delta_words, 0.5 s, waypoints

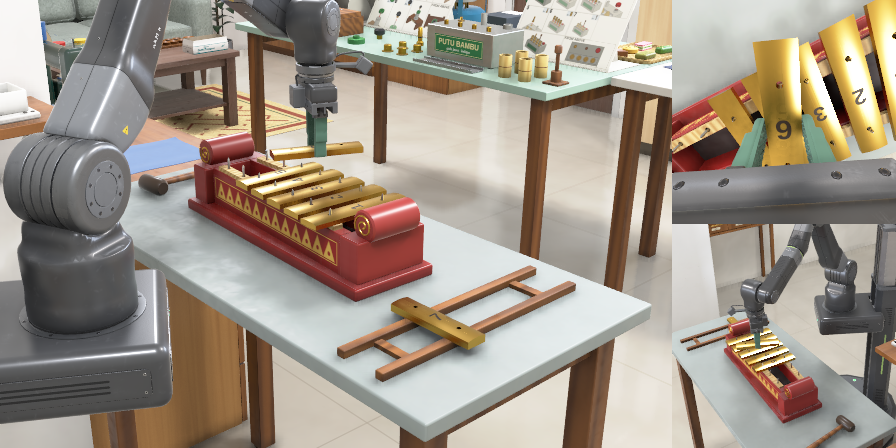R -37 485 1574, 0 100 0, 29 0 -96, 37. Base. Camera 1441, 0 37 93, 100 1 0

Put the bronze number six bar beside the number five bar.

R left 91 down 7 away 72 ccw 19 close 37 B500500500
